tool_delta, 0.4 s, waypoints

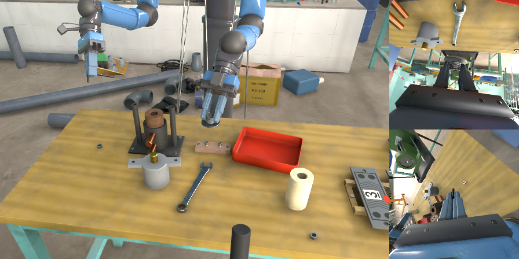R -343 437 940, 5 74 -67, -68 52 52, 5. L 36 474 726, -31 67 -67, 91 1 -41, 25. Base. Camera 662, -1 58 81, 100 2 0

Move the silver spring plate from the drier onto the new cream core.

R500500500500500500495 L501663530479499482492 B500500500
